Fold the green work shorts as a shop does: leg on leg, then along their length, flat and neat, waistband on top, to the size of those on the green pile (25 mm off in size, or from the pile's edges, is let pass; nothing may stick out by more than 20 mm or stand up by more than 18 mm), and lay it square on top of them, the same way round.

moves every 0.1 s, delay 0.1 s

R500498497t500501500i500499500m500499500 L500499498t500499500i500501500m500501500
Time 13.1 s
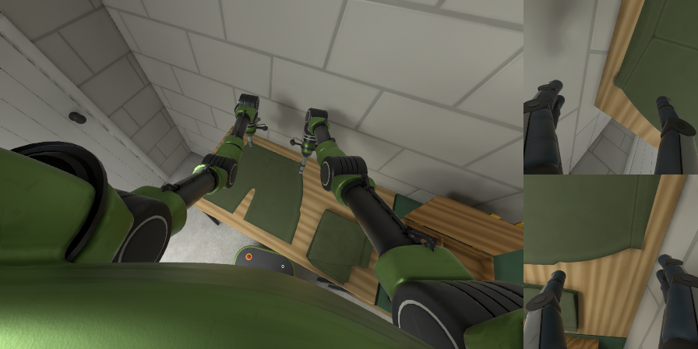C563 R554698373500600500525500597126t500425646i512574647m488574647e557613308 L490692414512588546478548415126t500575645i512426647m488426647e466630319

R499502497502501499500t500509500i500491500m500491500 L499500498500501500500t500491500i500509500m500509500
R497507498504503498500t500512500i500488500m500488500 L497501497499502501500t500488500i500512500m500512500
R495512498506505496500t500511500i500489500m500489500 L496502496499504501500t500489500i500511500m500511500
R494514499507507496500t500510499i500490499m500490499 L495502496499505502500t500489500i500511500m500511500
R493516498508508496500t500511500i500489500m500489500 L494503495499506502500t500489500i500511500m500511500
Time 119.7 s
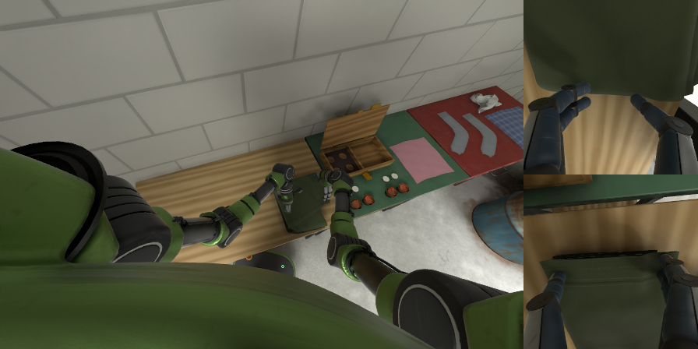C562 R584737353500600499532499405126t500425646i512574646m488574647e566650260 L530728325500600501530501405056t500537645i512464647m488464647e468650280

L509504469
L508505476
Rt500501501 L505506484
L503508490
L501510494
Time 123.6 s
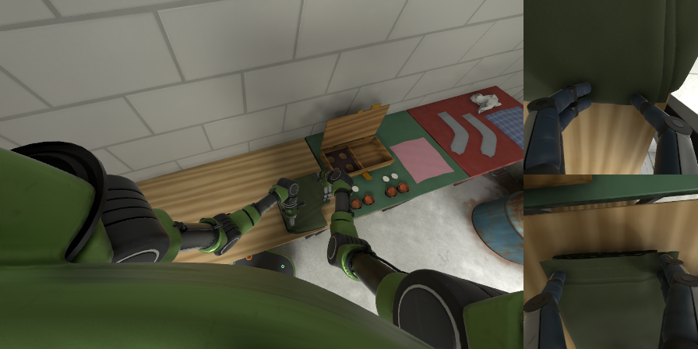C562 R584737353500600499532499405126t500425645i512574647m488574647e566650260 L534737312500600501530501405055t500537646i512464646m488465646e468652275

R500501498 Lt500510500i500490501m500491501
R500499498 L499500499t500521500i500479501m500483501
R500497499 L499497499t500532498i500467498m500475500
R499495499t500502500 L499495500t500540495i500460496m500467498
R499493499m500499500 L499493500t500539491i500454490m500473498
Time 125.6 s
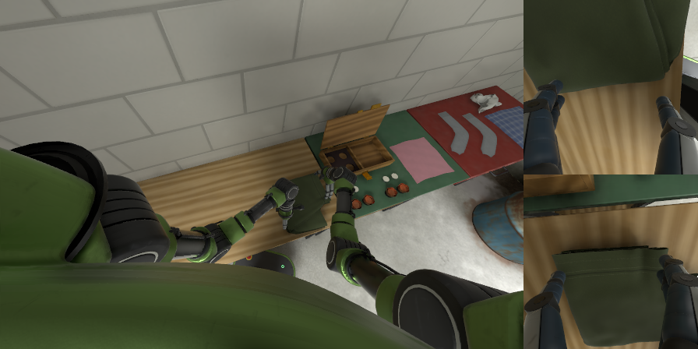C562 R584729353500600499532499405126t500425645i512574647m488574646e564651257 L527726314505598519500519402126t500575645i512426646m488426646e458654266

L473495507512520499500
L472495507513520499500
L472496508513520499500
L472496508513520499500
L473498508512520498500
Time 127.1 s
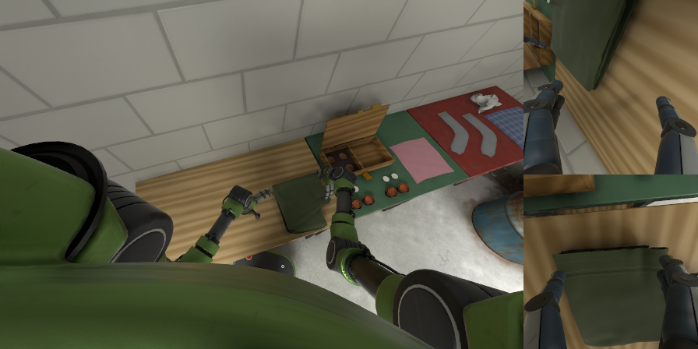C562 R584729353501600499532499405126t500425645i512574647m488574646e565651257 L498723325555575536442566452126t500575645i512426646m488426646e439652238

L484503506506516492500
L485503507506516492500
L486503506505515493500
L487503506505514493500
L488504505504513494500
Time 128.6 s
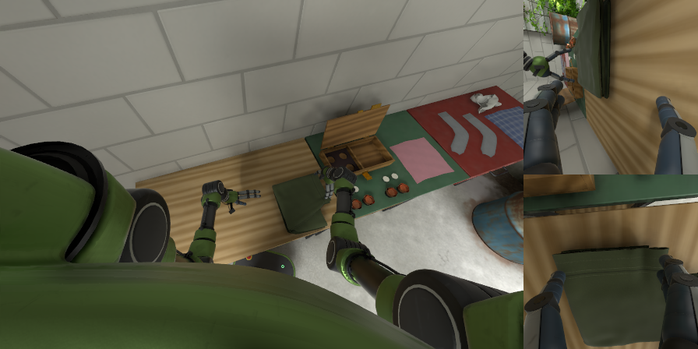C563 R584729353501600499532499405126t500425645i512574647m488574646e565651257 L486727331584553511447585493126t500575645i512426646m488426646e450654244

R500499498t500509500i500491500m500491500
R501499496t500512500i500488500m500487500
R502499494t500512500i500489500m500488500
R502499493t500511500i500490500m500489500
R502499493t500512500i500489500m500488500
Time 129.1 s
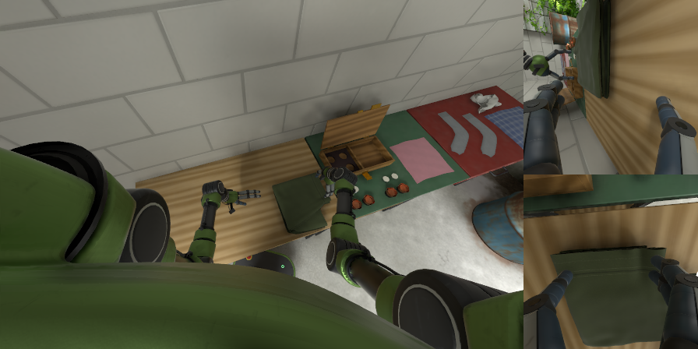C563 R584729352501600499532499405108t500437646i512563647m488561647e565651256 L486727331584553511447585493126t500575645i512426646m488426646e450654244

R502499492t500512500i500489500m500488500
R502499492t500511500i500490500m500488500
R502499492t500511500i500489500m500488500
R502499492t500511500i500489500m500488500
R502499491t500511500i500489500m500488500
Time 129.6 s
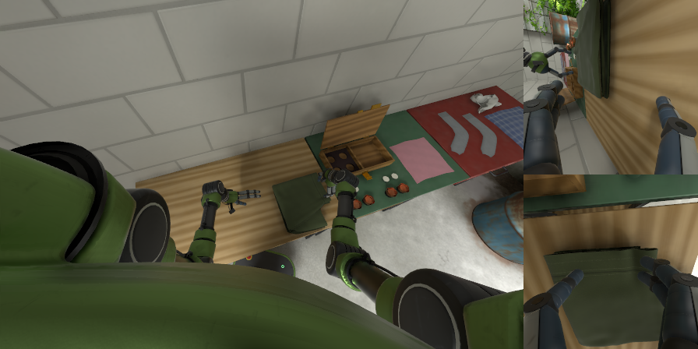C562 R585729349501600499532499405075t500454646i512547647m488544647e564652253 L486727331584553511447585493126t500575645i512426646m488426646e450654245

R503499491t500512500i500489500m500488500
R503499492t500512500i500488500m500488500
R503499492t500512500i500488500m500489500
R502499492t500505500i500489500m500495500
R502499492t500505500i500494500m500496500
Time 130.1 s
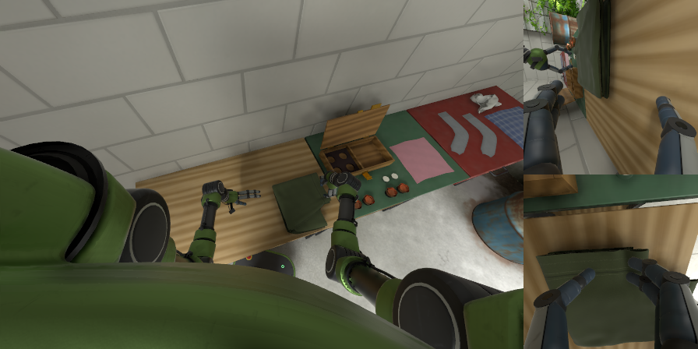C562 R586729346501600499532499405042t500470646i512531647m488528647e564652251 L486727331584553511447585493126t500575645i512426646m488426646e450654245

R502499492t500503499i500498499
R502499492t500509497i500495498m500493498
R502499493t500501500i500499500m500499500
R502500494i500499500
R502500494
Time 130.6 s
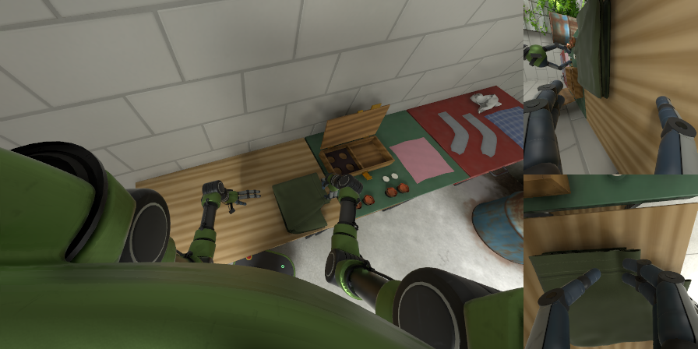C562 R587729343501600499532499405030t500476645i512525646m488523646e563653248 L486727331584553511447585493126t500575645i512426646m488426646e450654245

R502500494
R502499495
R501499495
R501499496
R500499496
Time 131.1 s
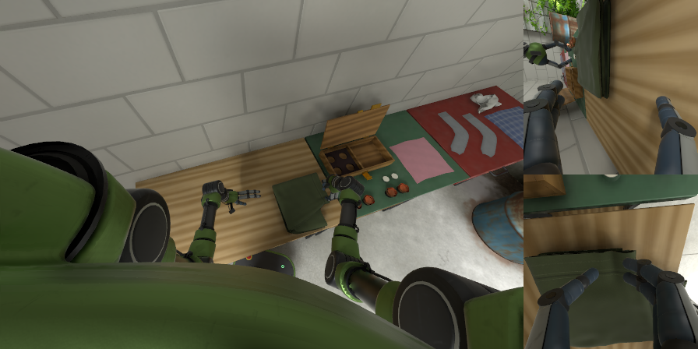C562 R588729341501600499532499405034t500474646i512525646m488525647e563653246 L486727331584553511447585493126t500575645i512426646m488426646e450654245

R500499497
hold
R500499498
R500500498
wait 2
R500500499
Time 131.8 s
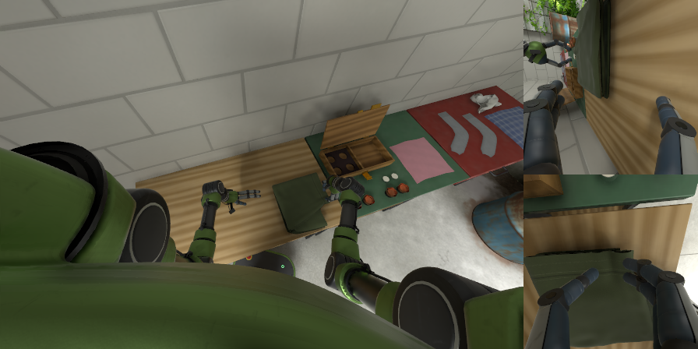C562 R588729340501600499532499405034t500474646i512525646m488525647e562653245 L486727331584553511447585493126t500575645i512426646m488426646e450654245

R500501499
hold
R500501499
hold
hold
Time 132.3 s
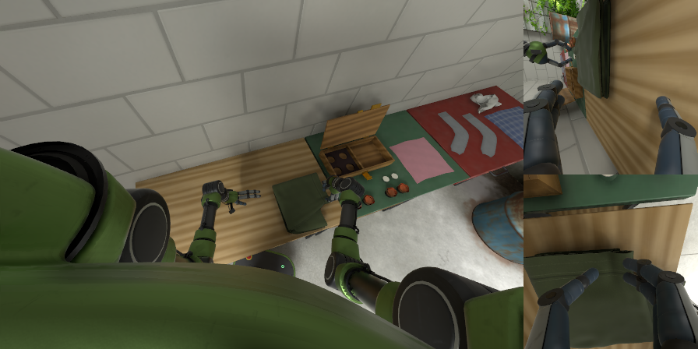C562 R589730340501600499532499405034t500474646i512525646m488525647e563653245 L486727331584553511447585493126t500575645i512426646m488426646e450654245

hold
R500502499
R500505499
R500508499
R500509499500501501500
R499510499
R499510499
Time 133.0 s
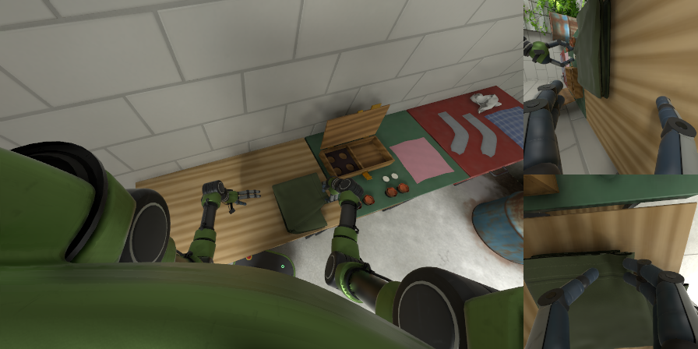C562 R589732340500600499532499405034t500474646i512525646m488525647e563653246 L486727331584553511447585493126t500575645i512426646m488426646e450654245

R500509500
R500507500
R500504499
hold
hold
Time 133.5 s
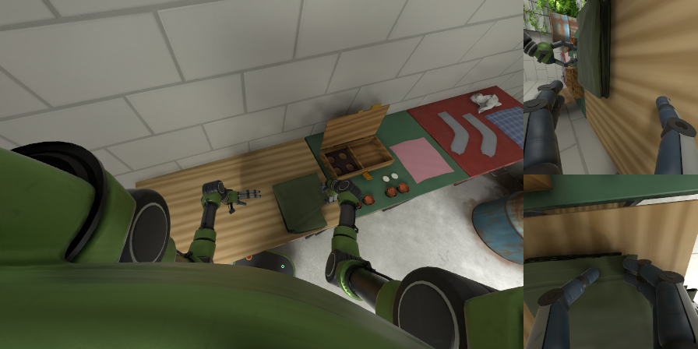C562 R589736340500600499531499405034t500474646i512525646m488525647e563653247 L486727331584553511447585493126t500575645i512426646m488426646e450654245

hold
R500500499
R500501499
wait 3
R499501499
Rm500501500
R500502499
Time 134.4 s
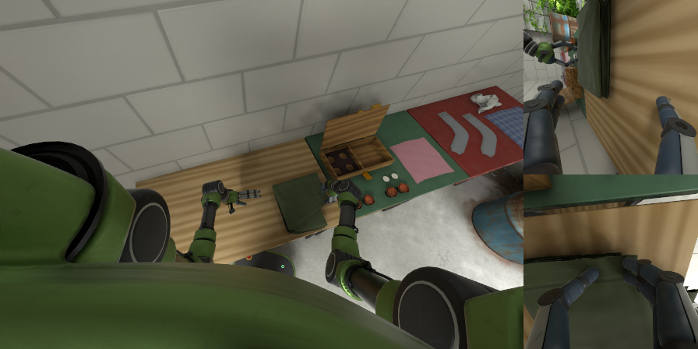C562 R589736340500600499531499405034t500474646i512525646m488525647e564653248 L486727331584553511447585493126t500575645i512426646m488426646e450654245

R500501499
R500501499
hold
R500502499
Rt500499499
hold
Rm500501500
Rt500499500
Rm500501500
Rt500503500i500497500m500497500
Rt500508499i500493499m500493499
Rt500511497i500491498m500491498
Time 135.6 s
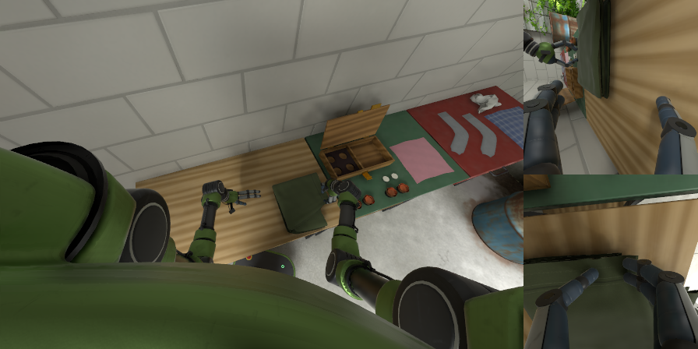C562 R589737340500600499531499405034t500474644i512525646m488525646e564653248 L486727331584553511447585493126t500575645i512426646m488426646e450654245

Rt500508498
Rt500504499i500496499m500495499
Rt500499501i500499500m500498500
Rt500498502i500501501m500500501
Rt500497501i500502501m500501501
Rt500494501i500505501m500505501
Rt500491501i500508501m500508501
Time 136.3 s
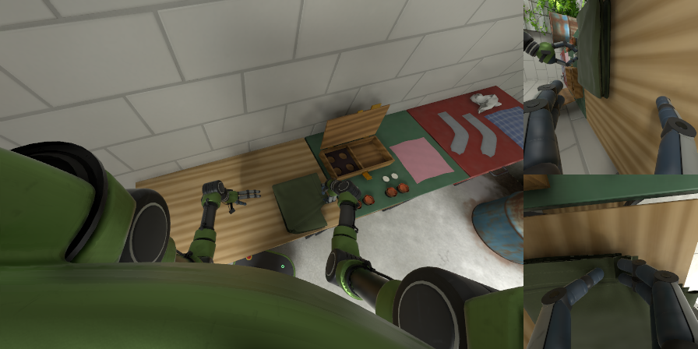C562 R589737340500600499531499405019t500481644i512518645m488518645e564653248 L486727331584553511447585493126t500575645i512426646m488426646e450654245

Ri500509501m500509501
Rt500493501i500508501m500509501
Rt500494501i500507501m500508501
Rt500494502i500506501m500507501
Rt500494502i500506501m500506501
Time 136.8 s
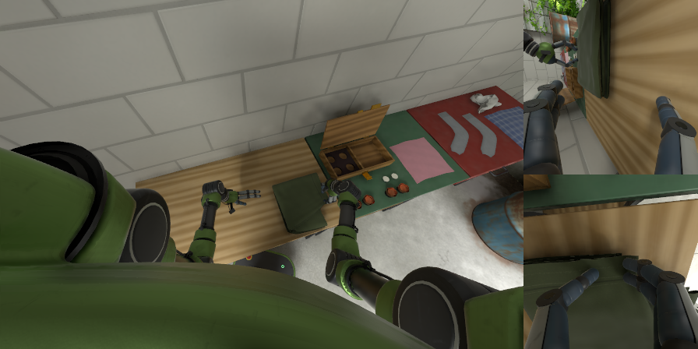C562 R589737340500600499531499405034t500474644i512525646m488525646e564653248 L486727331584553511447585493126t500575645i512426646m488426646e450654245

Rt500494502
Ri500504501 L500500500
Rt500494501m500504501
Rt500494501i500502501m500503501
R499500500i500501501m500502501
Rt500494501m500501501
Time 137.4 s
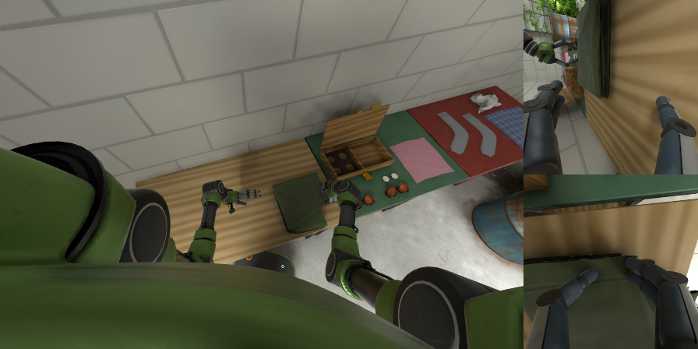C562 R589737340500600499531499405040t500473645i512529647m488530647e564653248 L486727332584553511447585493126t500575645i512426646m488426646e450654245

Ri500500501m500500501
Rt500494501m500499500
Rm500498500
Ri500500499
hold
Rm500499500
Rm500499500
Rm500499500
Rt500496501i500500501
R500499499t500497501m500499500
R500498499
R500496499t500498500
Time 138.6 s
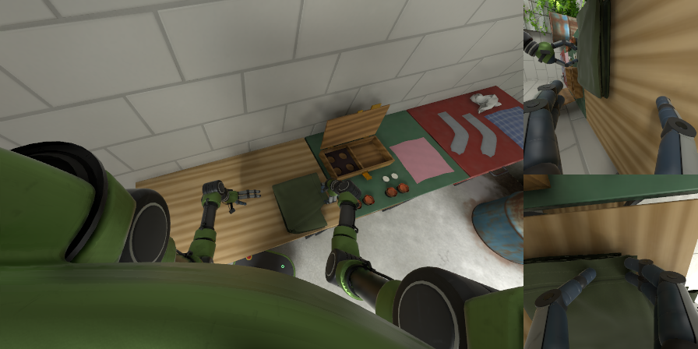C562 R589737340500600499531499405040t500470646i512527647m488527647e564653248 L486727332584553511447585493126t500575645i512426646m488426646e450654245

R499492500
R499489500t500499500
R499487499500499499500t500501500
R500486499t500503499i500500499
R500486499
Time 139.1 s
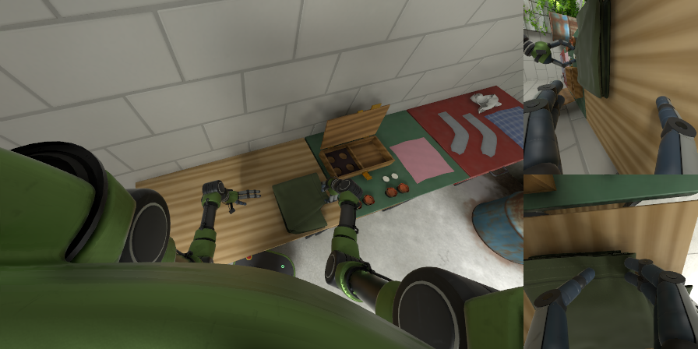C562 R588733339500600499532499405041t500469646i512528647m488527647e563653246 L486727331584553511447585493126t500575645i512426646m488426646e450654245

R500487500
R500489500t500501500
R500491499
R500494499
hold
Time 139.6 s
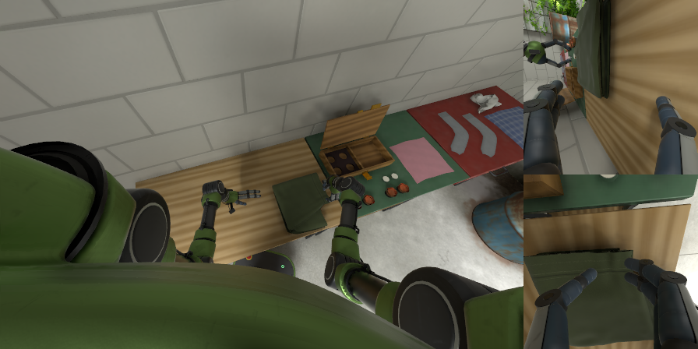C562 R589728340501600499532499405039t500471645i512527646m488527647e562653245 L486727331584553511447585493126t500575645i512426646m488426646e450654245

hold
hold
R500496499t500492500i500508500m500509499 L499498499
R500493499t500483500i500517500m500517499 L498497498
R501490499t500476500i500524500m500524499 L497495498
R501489498t500473500i500528500m500528500 L497495498
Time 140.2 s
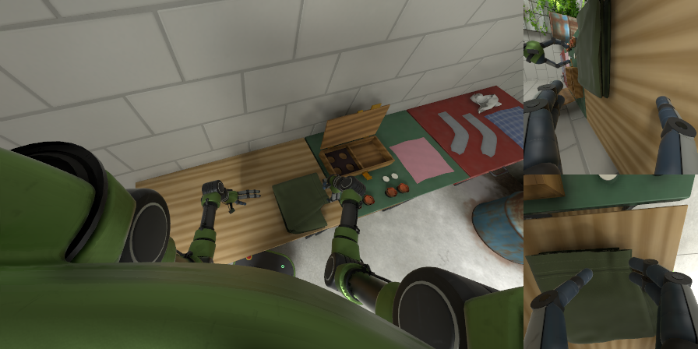C562 R589726340501600499532499405058t500462646i512537647m488537647e562653245 L485726331584553511447585493126t500575645i512426646m488426646e450654245

R501488498t500472500i500524500m500529500 L497494498
R502487497t500477500i500525500m500521501 L496494498
R503486497m500514500 L496493498
R503485497t500492499m500508499 L496493498
R504485497 L495493498
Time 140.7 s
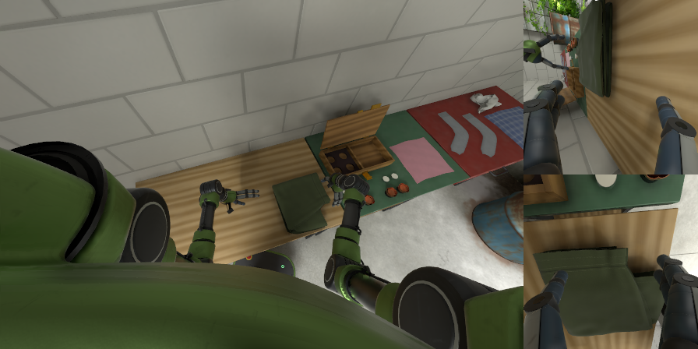C562 R590721339501600499532499405126t500427646i512573647m488571647e562654244 L484724331584553511447585493126t500575645i512426646m488426646e451653243

R504485496 L495492498
R505486495m500501500 L495492497
R505487495 L495492497
R506488494 L495492497
R506489494 L494491497
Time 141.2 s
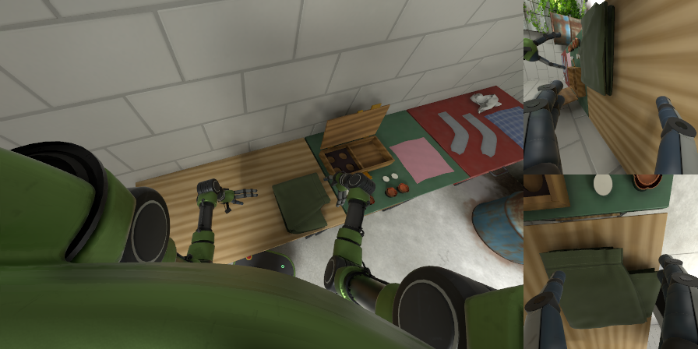C562 R592715338501600499532499405126t500425645i512574647m488574646e562654243 L482721330584553511447585493126t500575645i512426646m488426646e451653242

R507489493 L494491498
R508489492 L494491498
R509489491 L494491497
R510489490 L494491497
R511489489 L494490498
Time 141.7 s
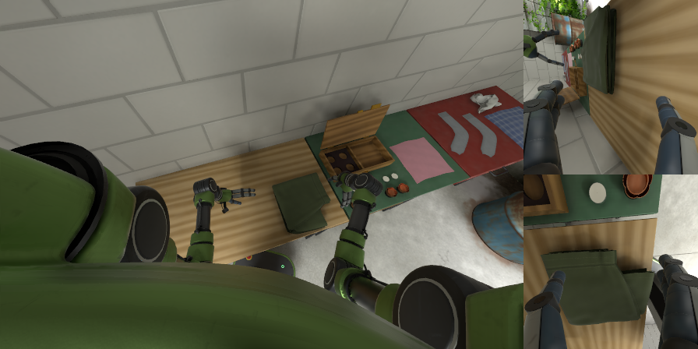C562 R595711335501600499532499405126t500425645i512574647m488574647e562654241 L479717329584553511447585493126t500575645i512426646m488426646e452653241

R512490488 L494491498
R513490487 L494490498
R514491486 L494491497
R514491485 L495491497
R514492485 L495491497
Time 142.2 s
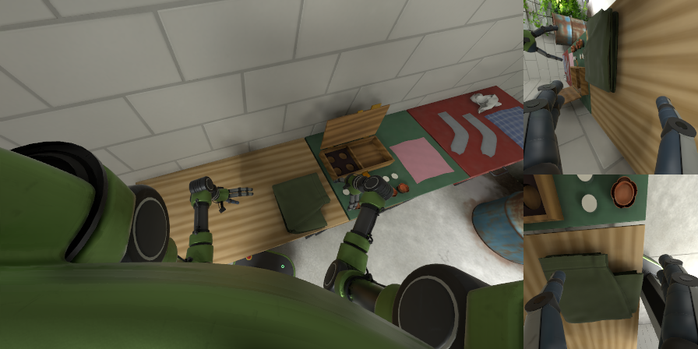C562 R601707330501600499532499405126t500425645i512574647m488574647e562654239 L477713329584553511447585493126t500575645i512426646m488426646e453653240

R515492485 L495491497
R515493484 L494492497
R515494484 L494492498
R515495484 L495492498
R515495485 L495492498
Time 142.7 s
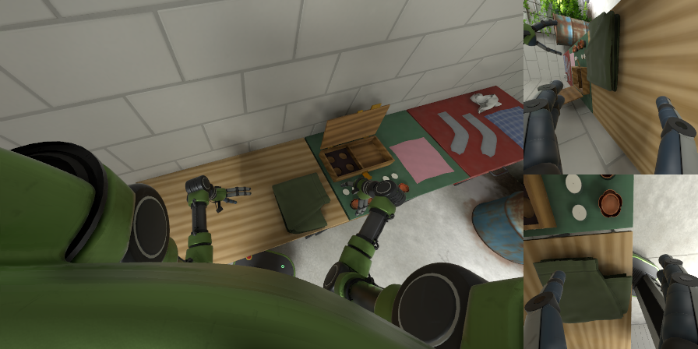C562 R607704323500600499532499405126t500425645i512574647m488574647e561654238 L474710328584553511447585493126t500575645i512426646m488426646e454652239

R515496485 L495493497
R514497485 L495493498
R514497485 L496494498
R513498486 L496494498
R512498487 L496494498
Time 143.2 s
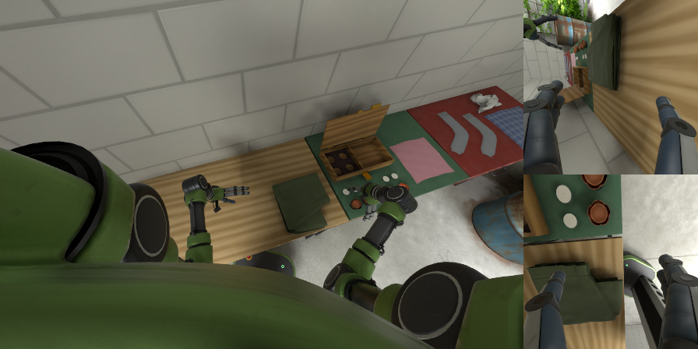C562 R614702317500600499532499405126t500425645i512574647m488574647e562654237 L473707327584553511447585493126t500575645i512426646m488426646e454652239

R511499489 L496494498
R509499490
R506499493 L498497499
hold
hold
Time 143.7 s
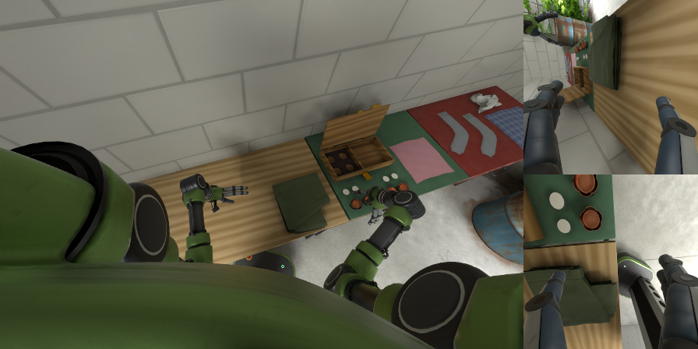C562 R618702313500600499532499405126t500425645i512574647m488574647e562654236 L472705327584553511447585493126t500575645i512426646m488426646e455652239

hold
hold
hold
hold
hold
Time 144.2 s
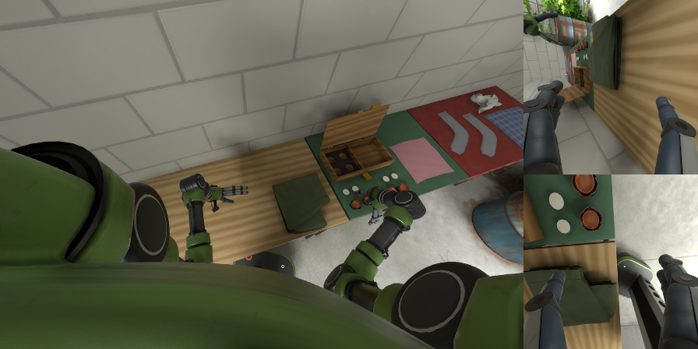C562 R618702313501600499532499405126t500425645i512574647m488574647e562654236 L472705327584553511447585493126t500575645i512426646m488426646e455652239

hold
hold
hold
hold
hold
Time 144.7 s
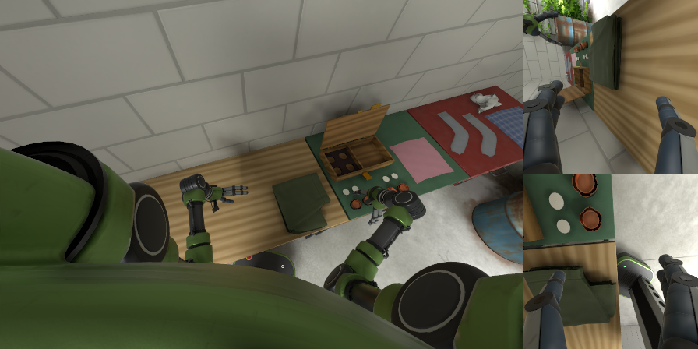C562 R618702313501600499532499405126t500425645i512574647m488574647e562654236 L472705327584553511447585493126t500575645i512426646m488426646e455652239

done
